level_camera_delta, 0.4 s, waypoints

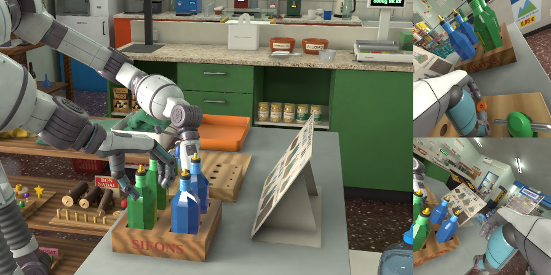R -129 488 1119, 29 95 12, 87 -32 37, 49, tips 22 23 153, 30 93 154, 6 93 154. L -55 733 1626, -1 100 6, -28 -6 96, 17, tips 24 -32 133, 26 -85 134, 8 -54 93. Camera 743, 0 32 95, 100 -1 0

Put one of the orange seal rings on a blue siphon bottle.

R501500501500501500501t500500500i500500500m500501500 L500502501501498499493t500497500i501506500m500500501
